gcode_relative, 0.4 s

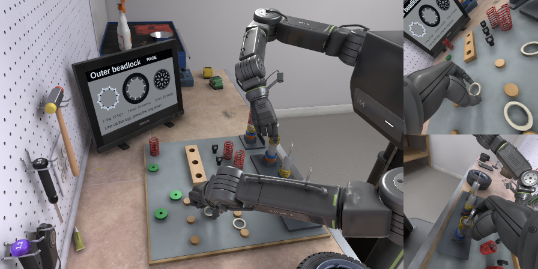R 376 -57 127, -34 6 -94, 16 99 0, 15, tips 13 20 104, 12 56 105, 6 38 53, -9 36 47, -18 35 43. L 591 91 24, -6 -4 -100, -35 94 -2, 18, tips 13 -16 104, 13 -58 106, 5 -37 62, -8 -34 55, -18 -32 50. Base. Camera 717 581 601, -16 -81 -57, -98 18 3

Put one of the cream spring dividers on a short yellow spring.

T1 G91 G1 X0.6 Y-0.1 Z-28.4 A0.0 B0.0 C0.0 S0.4
T2 G91 G1 X0.0 Y0.0 Z0.0 A0.0 B0.0 C0.0 S2.8
T2 M100 (thumb) 0.9 -10.4 -2.3
T2 M100 (index) 1.8 9.2 -3.1
T2 M100 (middle) 0.0 0.0 -3.1
T2 M100 (ring) 0.0 -0.1 -3.0
T2 M100 (little) 0.5 -0.8 -1.6
